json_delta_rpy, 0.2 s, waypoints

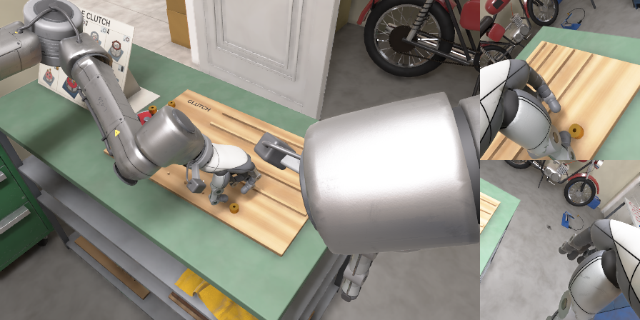R 535 -319 303, 0 0 -100, 100 0 0, 104, tips 9 -10 133, 25 112 135, 7 113 135, -11 113 131. L 589 4 54, 0 1 -100, -98 18 1, 16, tips 16 -28 122, 18 -74 123, 7 -47 80, -11 -44 71. Camera 283 -392 659, 45 55 -71, 76 -65 -2

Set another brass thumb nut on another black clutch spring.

{"right": {"position": {"x": -0.1, "y": 0.4, "z": 0.1}}, "left": {"position": {"x": -0.5, "y": -1.0, "z": -10.9}, "rotation": {"roll": -0.1, "pitch": -0.1, "yaw": 0.1}, "grip": 0.15, "thumb": {"thumb_x": 0.3, "thumb_y": 0.1, "thumb_z": 0.0}, "index": {"index_x": 0.0, "index_y": 0.7, "index_z": -0.1}, "middle": {"middle_x": 0.0, "middle_y": 0.0, "middle_z": 0.1}, "ring": {"ring_x": 0.0, "ring_y": -0.4, "ring_z": -0.7}}}
